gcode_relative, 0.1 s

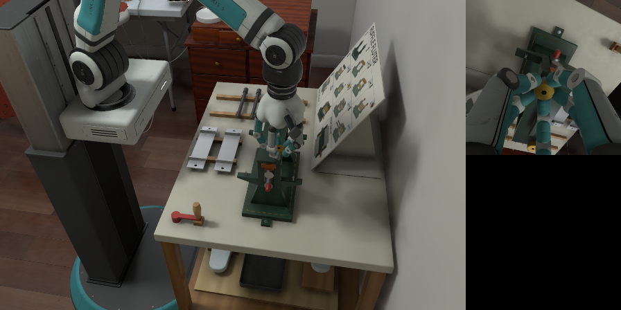R 548 -149 210, 0 -1 -100, -85 53 0, 22, tips 0 -18 147, 18 -6 147, 11 16 146, -11 16 147, -17 -6 146. Base. Camera 614 -864 835, -18 72 -67, 98 20 -5

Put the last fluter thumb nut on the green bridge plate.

G91 G1 X0.5 Y-0.9 Z-2.0 A0.0 B0.0 C0.0 S7.1
